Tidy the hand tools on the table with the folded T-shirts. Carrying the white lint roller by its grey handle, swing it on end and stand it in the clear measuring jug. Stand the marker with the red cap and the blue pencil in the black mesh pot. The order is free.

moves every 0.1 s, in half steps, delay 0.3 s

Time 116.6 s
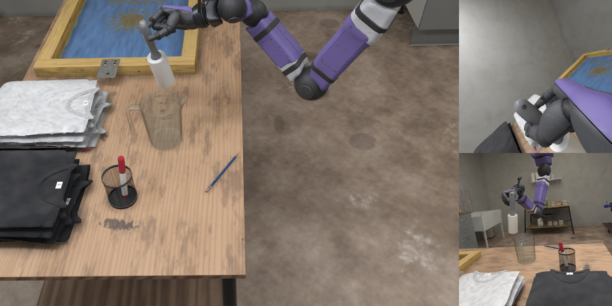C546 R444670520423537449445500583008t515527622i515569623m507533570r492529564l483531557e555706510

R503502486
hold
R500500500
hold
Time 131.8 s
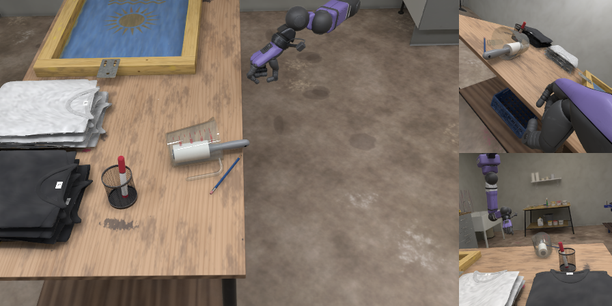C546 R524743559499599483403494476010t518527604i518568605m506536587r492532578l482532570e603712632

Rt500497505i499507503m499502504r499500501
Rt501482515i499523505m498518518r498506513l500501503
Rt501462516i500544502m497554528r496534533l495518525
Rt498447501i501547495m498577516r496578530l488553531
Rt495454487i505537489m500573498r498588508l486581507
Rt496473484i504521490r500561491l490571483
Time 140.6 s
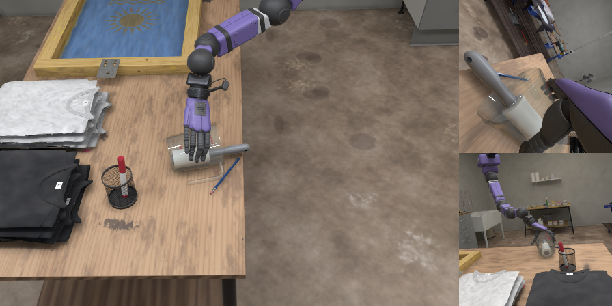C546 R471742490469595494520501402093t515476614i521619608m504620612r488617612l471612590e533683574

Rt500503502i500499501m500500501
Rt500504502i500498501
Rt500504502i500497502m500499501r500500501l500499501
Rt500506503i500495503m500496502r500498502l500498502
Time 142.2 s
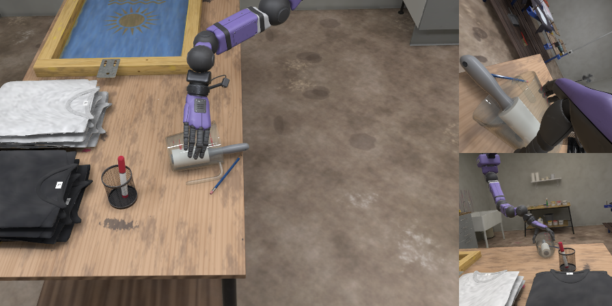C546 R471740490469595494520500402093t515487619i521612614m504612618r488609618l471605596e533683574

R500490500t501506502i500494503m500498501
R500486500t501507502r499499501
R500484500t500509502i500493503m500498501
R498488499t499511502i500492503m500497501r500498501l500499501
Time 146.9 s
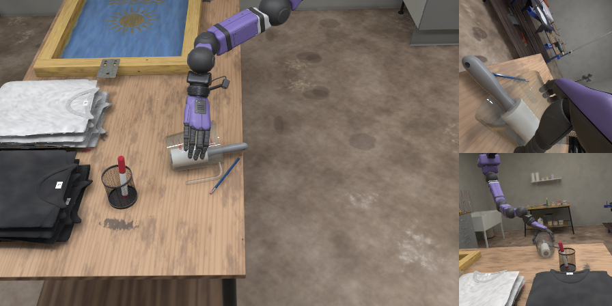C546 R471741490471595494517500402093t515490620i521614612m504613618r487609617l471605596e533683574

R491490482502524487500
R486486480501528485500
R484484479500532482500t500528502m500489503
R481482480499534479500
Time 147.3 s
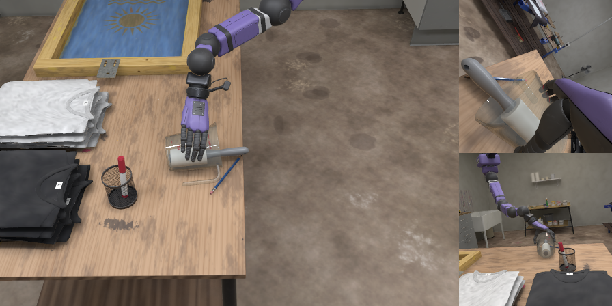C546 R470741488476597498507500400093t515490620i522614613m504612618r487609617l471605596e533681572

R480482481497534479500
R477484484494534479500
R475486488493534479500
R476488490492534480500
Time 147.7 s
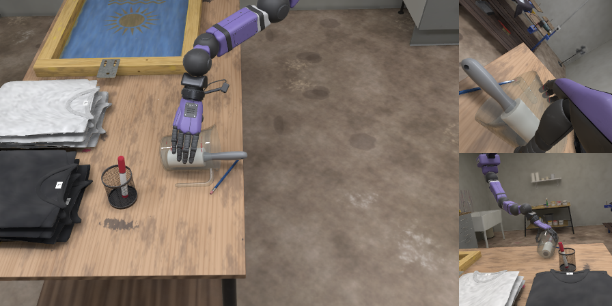C546 R468738484489599502485501401093t515490620i522614613m504612619r487609617l471605596e530674567

R472486493492536480500
R475490497489536481500
R474488498487534480500
R474492503486534482500
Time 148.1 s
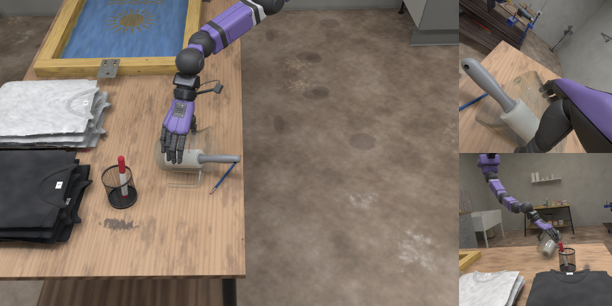C546 R463736482503600499462500408093t515490620i521614613m504612619r487609617l471605596e526666564

R474490503486534482500
R479494507486534484500
R478492509485534486500
R480496513485534486500
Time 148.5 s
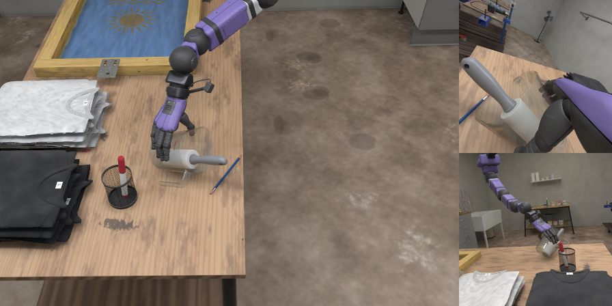C546 R459734482515598489440500420093t515490621i521614612m504613619r487609617l471605596e523662565

R482496514482534487500
R486496515481534489500
R489498519481536489500
R490498520481536489500
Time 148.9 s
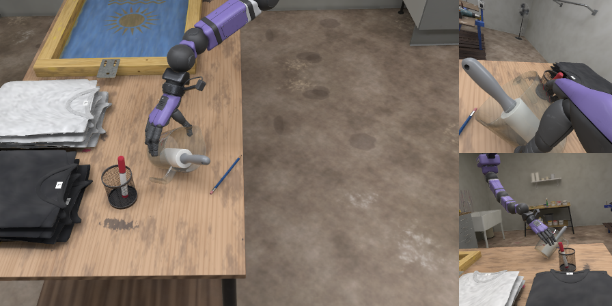C546 R455733483522594474423500436093t515490621i521614612m504613619r487609617l471605596e524669569

R490498520478534489500
R494500522478534491500
R497502521478534494500i500484505r500499501
R501502521478534496500
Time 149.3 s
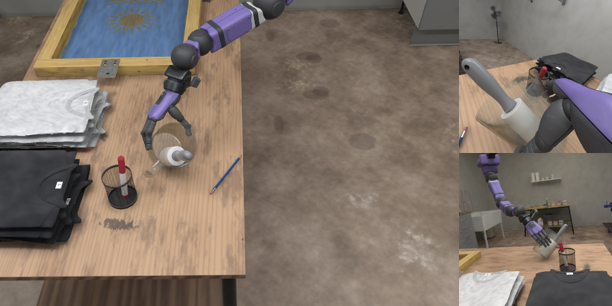C546 R453733486520588457410500457093t514490621i521614612m504613619r487609617l471605596e530680574

R503502521478534496500
R506504525478534496500t502526502r500495502
R506506525479536498500
R507506526478534500500
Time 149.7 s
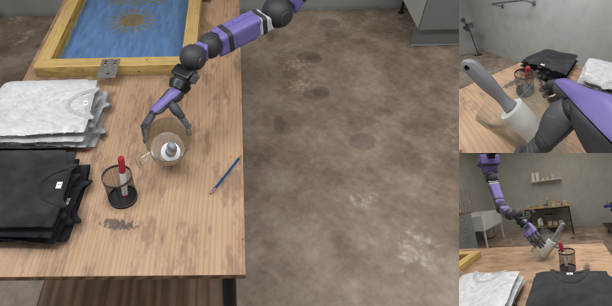C546 R452733490511578439402500483093t514490621i521614612m504613619r487609618l471605596e539691579

R511506528477534502500t502527502r501498501
R509506531476532504500
R511508532473528505500
R505510540473520505500m500488502r500499500
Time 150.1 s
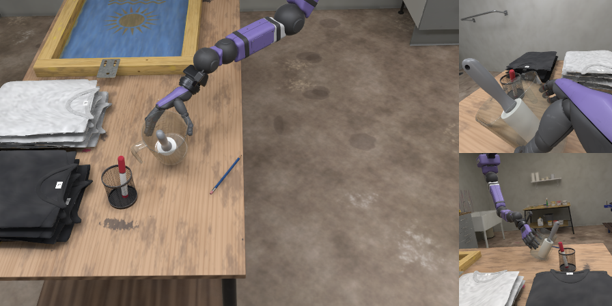C546 R453734495498569428400500504093t515490621i521614612m504613619r487608618l471605596e550699583

R499512548472514506500
R492512552472506506500
R491512551474502507500r500495502
R488512552479500506500
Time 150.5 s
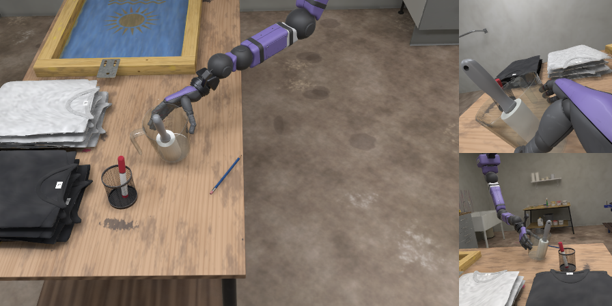C546 R454736503481553418402500522093t514490621i521614612m503613619r487609618l471605596e558705589

R487510549484500505500
R484506541489500504500i500485505r501498501
R484502532
R488502521
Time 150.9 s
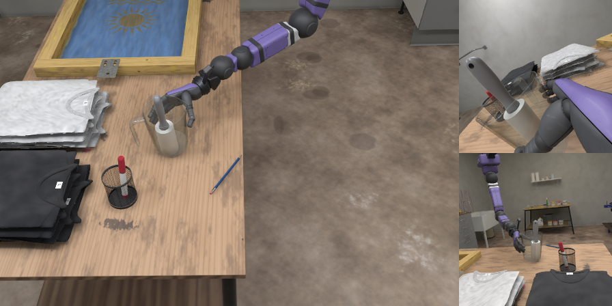C546 R452737512479541411403500523093t514490621i521614613m503612619r487608618l471605596e560707595

R494506513r500499500
R497504505
hold
Rr501496501
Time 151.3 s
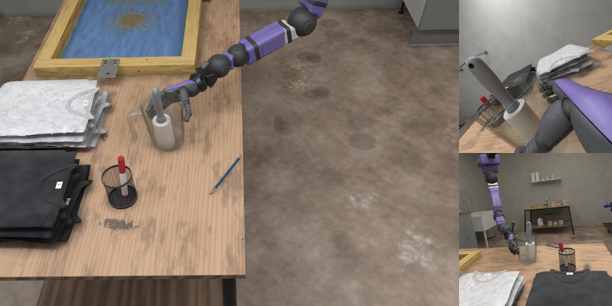C546 R449739518478538410403500523093t514490621i521614613m503612619r487609618l471605596e559707597

hold
hold
R500502500
R498504499t500522502i500489504m500492502r500498501
Rt500507502i500496502m500497501r500499500
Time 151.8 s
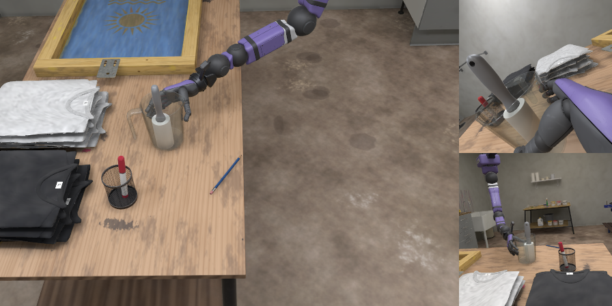C546 R449739518478538410403499523093t515490621i521614613m503612619r487608618l471605596e559707597

Rt500499500i500501500m500501500r500501500l500501499
Rt500498498i500502498m500502498r500502499l500502498
Rt499498498i500503497m500503497r500504498l500504497
Rt500497498i500504496m500504496r500505497l500505497
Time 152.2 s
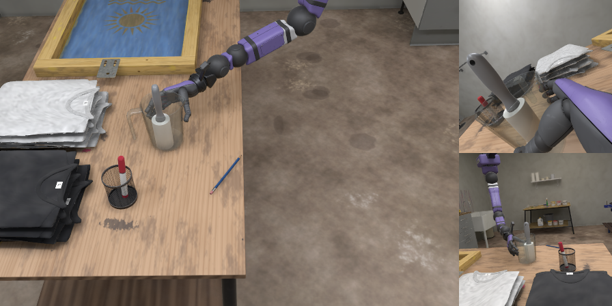C546 R449739518478538410403499523093t515488620i521615612m503613619r487608618l471605596e558707597

Rt503489496i500505496m500504497r500508495l500506496
Rt500491497i500502499l500506495
Rt498494497i500498502r500505497
Rt499498499r500502498l500502498
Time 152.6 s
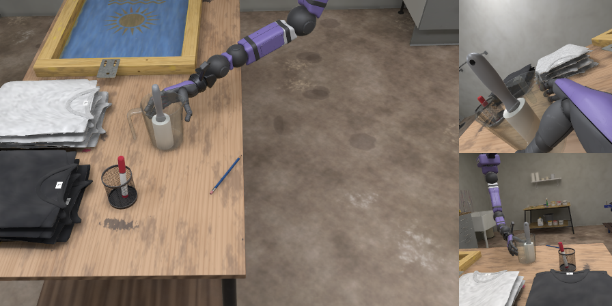C546 R449739518478538410403499523093t515483618i521619608m503617615r487614614l471611592e558707597

R502500501
R505500512t501499500
R510498525
R516496541
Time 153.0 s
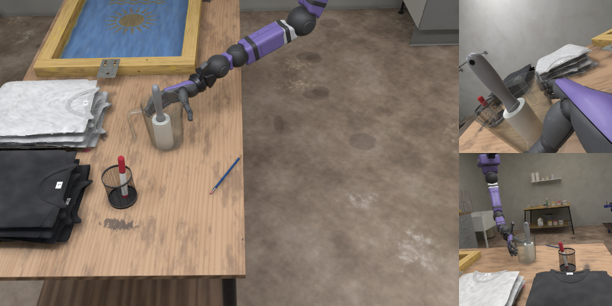C546 R449739518478538410403499523093t515476616i521617610m503618614r487619611l471614588e558707597

R522494551
R532492562
R542490569
R558488573503500499500
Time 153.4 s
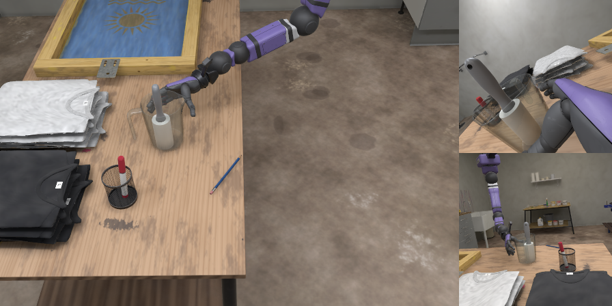C546 R451739525478538410403499523093t515476615i521617610m503618614r487619611l471614588e563710601

R572486571505498498500
R585482564509496500500
R589480555512494499500
R591480542513494500500
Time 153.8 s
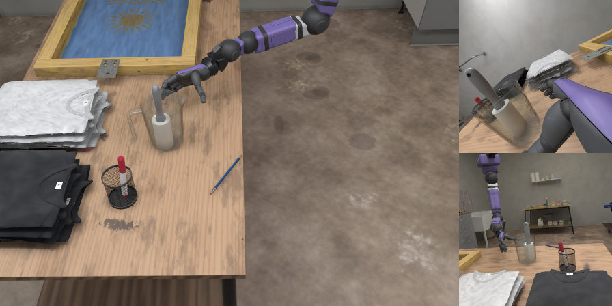C546 R462736539479540411403500523093t515476615i521617610m503618614r487619611l471614588e577713609

R591480532513496500500
R587482523513496500500
R582482515512496499500
R568484511510496498500
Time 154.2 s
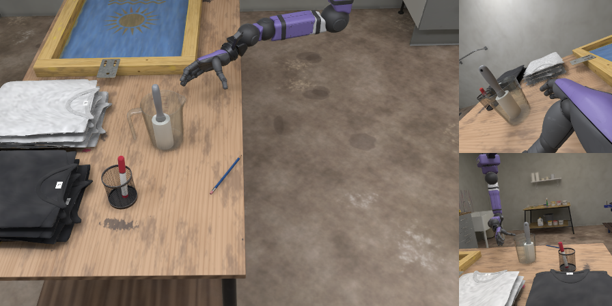C546 R480732549481547414402498520093t515476615i521617610m503618614r487619611l471614588e595715613

R562488506507496499500
R549490504507496499500
R541492502506496501500
R524494501504498500500
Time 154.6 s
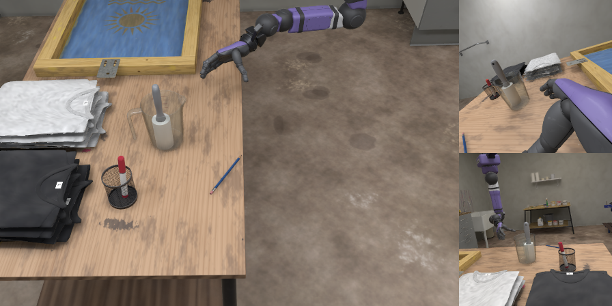C546 R496729552484554418402497517093t515476615i521617610m503618614r487619611l471614588e608713616

hold
hold
hold
hold
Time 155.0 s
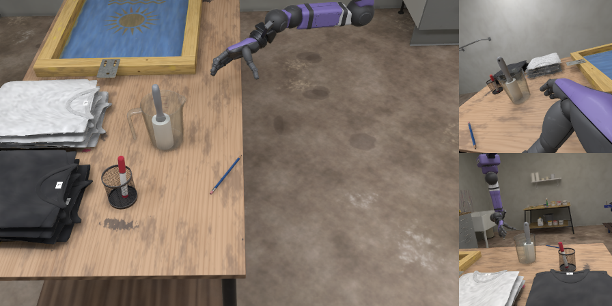C546 R501728553485557419401497516093t515476615i521617610m503618614r487619611l471614588e613712617

Ri500499501m501500501
Rt500503502i498496503m500488503r500493503l500499501
Rt501508504i496492506m500454502r500470507l501482512
Rt499512506i495489507m501432486r501434495l504449514
Rt498512504i497490505m503436471r503425469l508429493
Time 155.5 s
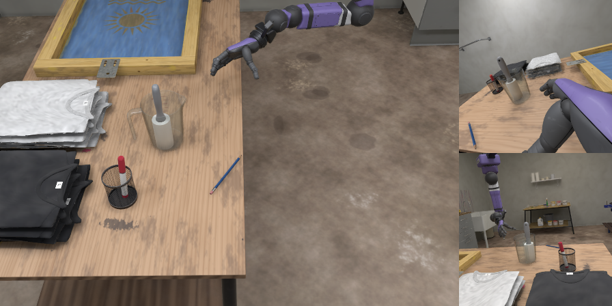C546 R501728553485556419401497516093t515476616i521616611m504616615r487617611l471614588e612712617

Rt498508503m501463473r504448467l509441473
Rt502503501i499497501l506469473
Rt502500500m501496493l503491486
Rr500498497
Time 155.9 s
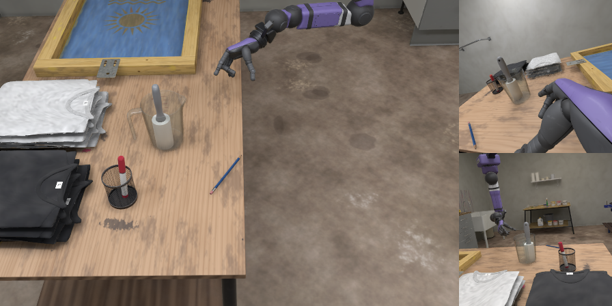C546 R501728553485556419401497516068t513490622i516604618m505541594r490538592l478543590e612712617

R502500501r500498493l502498494 B501502499
Rm500499499 B505506498
Rl501499498 B510512495
Rl500500499 B516519493
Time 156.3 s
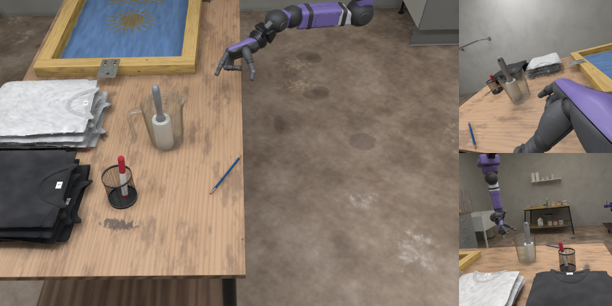C546 R501728553485557419401497516065t515490622i516603619m506537587r491532581l481533573e613712617

B522526490
B527532488
Rl501500500 B532538486
B535543484
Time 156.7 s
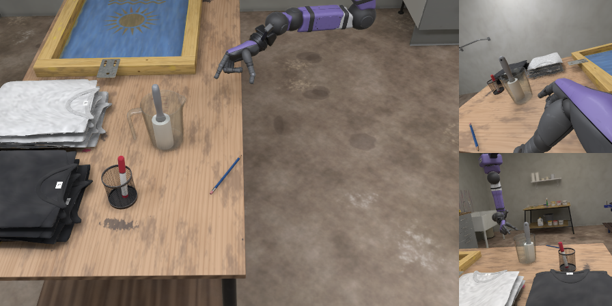C546 R499728544483556419402497518065t515490622i516603619m506536587r491532579l481532570e613712608

B539548482
B541553480
B543557479
B544560478
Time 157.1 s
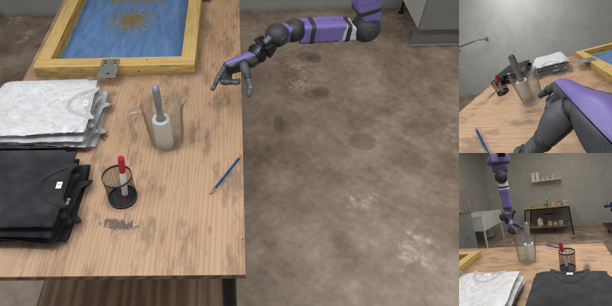C546 R497728528480556420403497522065t515490622i516603619m506536587r491532579l482532570e612712585

B544561478
B543563478
B542563478
B541563478
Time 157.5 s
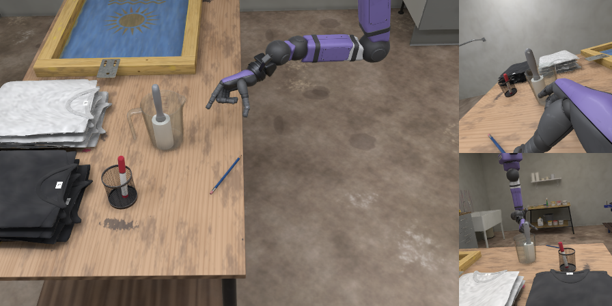C546 R493728504475556421404497528065t515490622i516603619m506536587r491532579l482532570e612712555

B539562478
B536560479
R500500500 B533556481
B529552483
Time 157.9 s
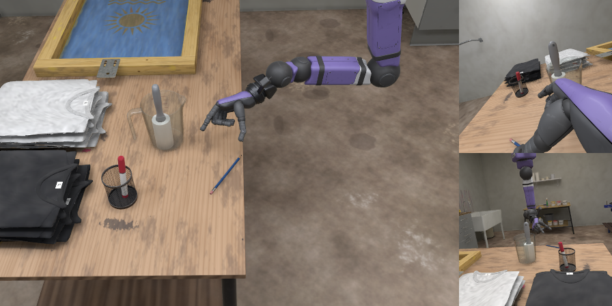C546 R489728480470556423406497534065t515490622i516603619m506536587r491532579l482532570e611712523

B525547484
B522541486
B518534489
B514527491
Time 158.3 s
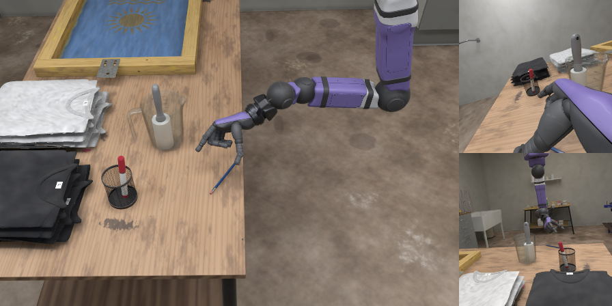C546 R487728458466556425408497539065t515490622i516603619m506536587r491532579l482532570e611712497

B510520493
B506512496
hold
hold
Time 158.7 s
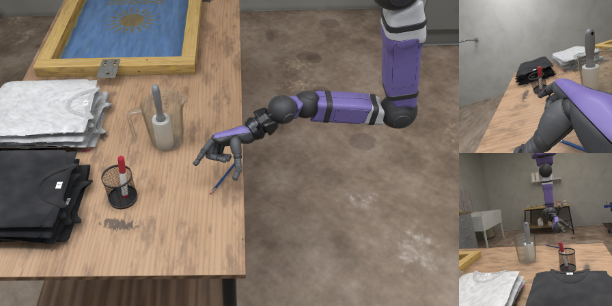C546 R485728449464556426409497541065t515490622i516603619m506536587r491532579l482532570e610712484

hold
hold
hold
R504504511506502496500t500507500i500495501
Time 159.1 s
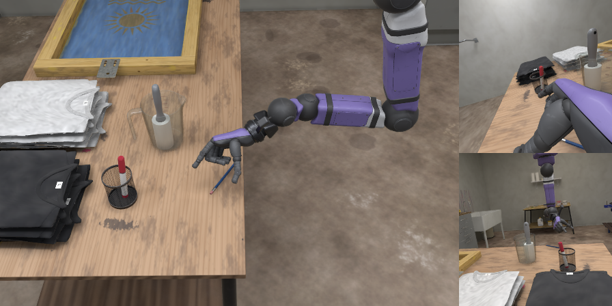C546 R485728449464556426409497541065t515490622i516603619m506536587r491532579l482532570e610712482

R509506522512502493500t500514500i500489503
R515510537516502490500
R518514545520504487500t500510496i499490499
R521520553526506484500t500511488i500486488
R523522558531506482500t500510487i501487484
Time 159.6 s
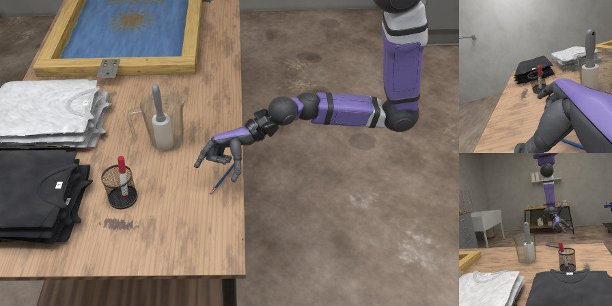C546 R487730453466563430409497542049t515502622i516594621m506536587r491532579l482532570e611712481

R525526563534506481500t501510489i502490487
R525528563535506479500t501512492i501491493
R523528558532506480500t501511495i501490498
R518526554528506483500t501510497i500494499
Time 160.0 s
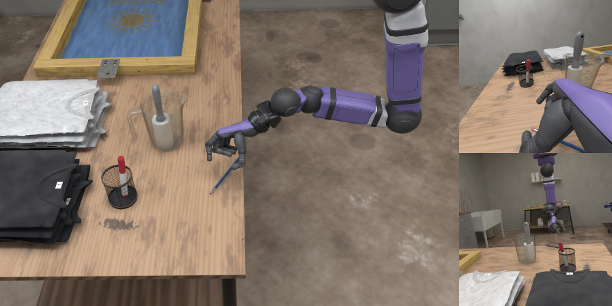C546 R491734465471579445411499545028t516514609i516578607m506536587r491532579l482532570e612712480

R518526545525506486500t501504499i501495500
R514524536521504488500t501502500i501497500
R511520528516502490500t500501500i500497500
R507518526515502492500t500502500
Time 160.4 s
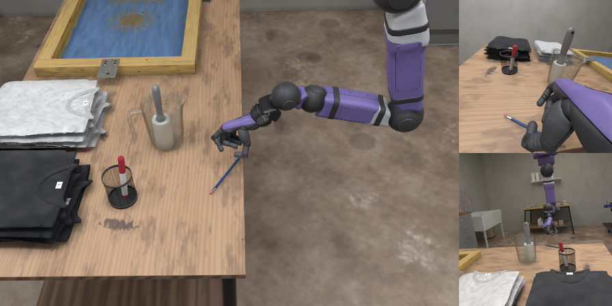C546 R495740476479590462412500548012t517526604i517570605m506536586r491532579l482532570e613711483

R509522527516504490500t500502499i500496499m500500499r500499498
R510528529520504487500t500501500i500499500m500500501r500500499
R510532529520504487500t500502499i500496499m500500499r500500498l501500500
R508532524519504489500t500500501i500501500m500500501r501500500l500500501
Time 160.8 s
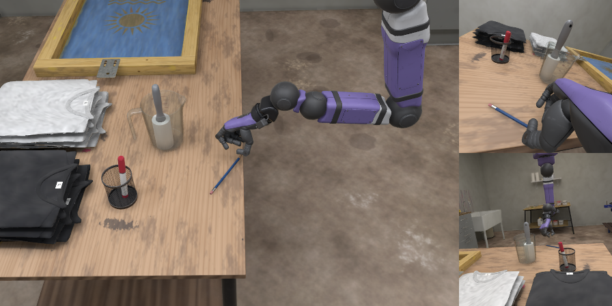C546 R498744482485595474413500550008t517529604i518567605m506536586r491531579l482532570e611712487

R506528519515504492500
R505522513512502493500
R505516509509502495500t500499500r500500499
hold
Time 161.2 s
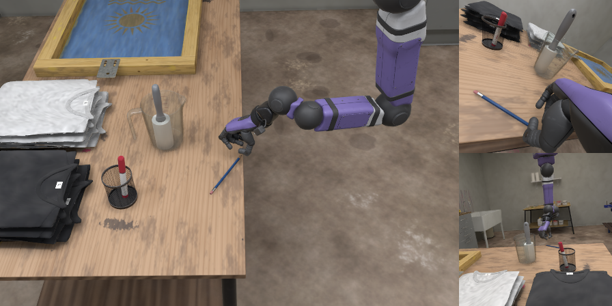C546 R500750487491598485415500552006t517530604i518565605m506536586r491532578l482532570e605713489

hold
hold
hold
hold
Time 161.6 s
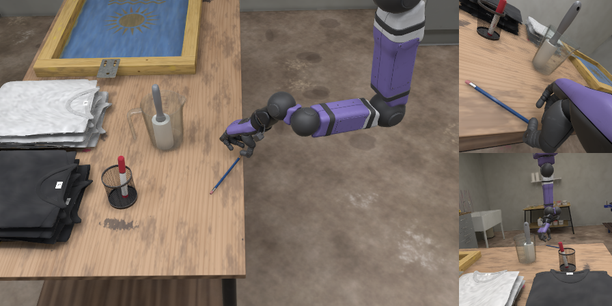C546 R501752489493599490415500553007t517529604i518566605m506536587r492532578l482532571e603713489

R499500502
hold
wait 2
R499514497
R498526495
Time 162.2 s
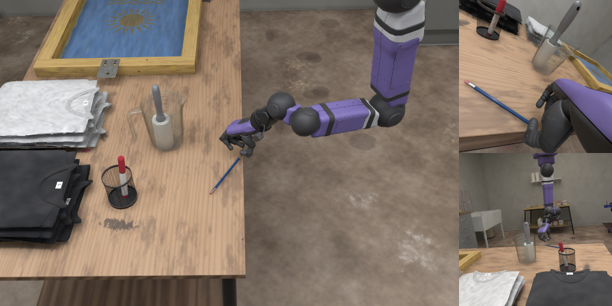C546 R500752489493599490415500553007t517529604i518566605m506536587r492532578l482532571e603713488

R500536496
R500534496
R501530498
R501524498
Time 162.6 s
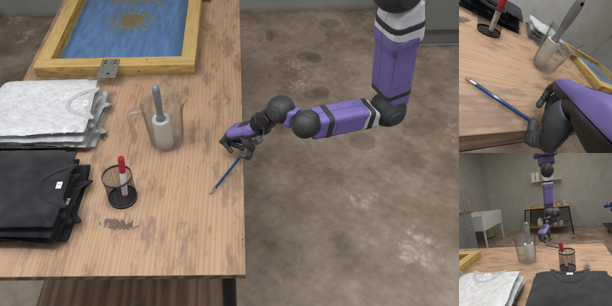C546 R500757488493599490415500553007t517529604i518566605m506536587r492532578l482532571e605713489

R500516500
R500512500
R500508500
hold
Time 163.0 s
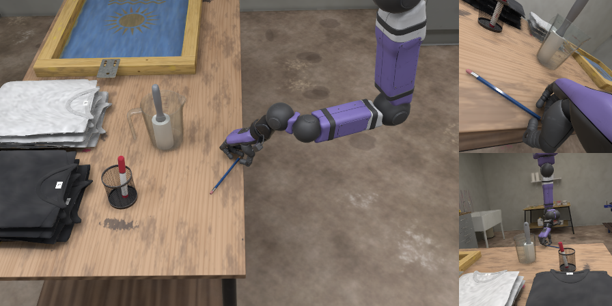C546 R500762488493599490415500553007t517529604i518566604m506536587r492532578l482532571e607713489

Ri499501501
hold
Ri499502502
Rt500504501i500496501
hold
Rt500504501
Rt500503500i500496499
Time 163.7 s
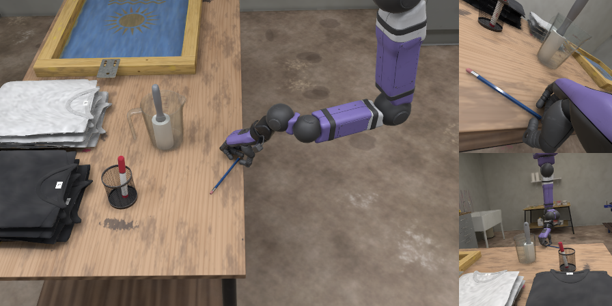C546 R500762488493599490415499553005t517530603i518564605m506536587r492532578l482532571e607713489

Ri501495499
Rt500503501
Rt500503501i500496499
Rt500503501i500496499
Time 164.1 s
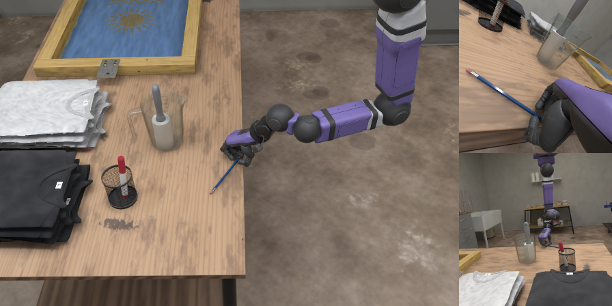C546 R500762488493599490415500553000t517533603i519559604m506536587r492532578l482532571e607713489

Rt500503501i500496499
Rt500503502i500496500
Ri500500501
Rt500501501i500498499m500500499r500499499l501500499
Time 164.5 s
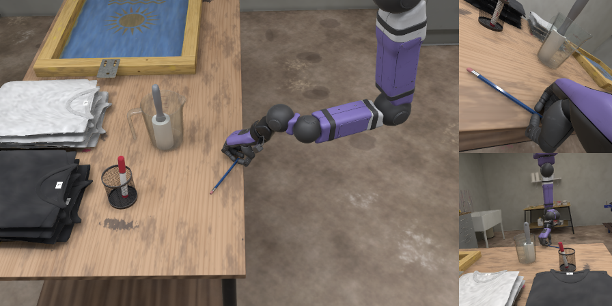C546 R500762488493599490415500553000t517537602i519555603m506536587r492532578l482532571e607713489

Rt501502499i501497497m500498496r500499496l502499496
hold
R499496502t500503499i501495497m500498496r500499496l502499496
R497482501t500502500m500498496r500499496l501499496
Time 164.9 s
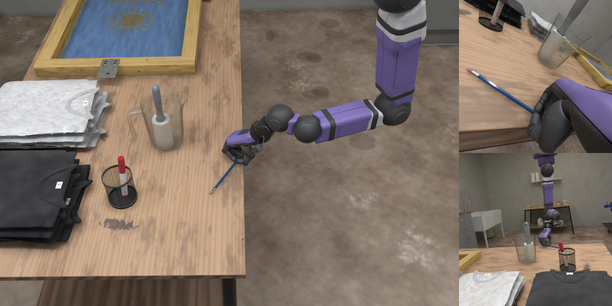C546 R500762488493599490415500553000t518539602i520554603m506535585r492531576l482531568e607713489

R490466497504498500500m500498496r500499496l501499496
R483456494508494502500i501497498m500499496r500499496l501500497
R475454492513490502500t500503498m500499496r500499496l501500498
R470456492519488503500m500499496r500499496l501501498
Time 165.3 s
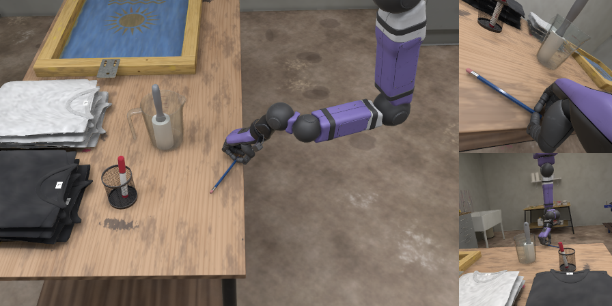C546 R500759488493599491415499553000t518539603i520553602m507533580r492530572l483530564e605713489

R462456490524486505500
R457456488529484505500m500500497r500500496l500501499
R455456487531482504500
R450454484533482505500
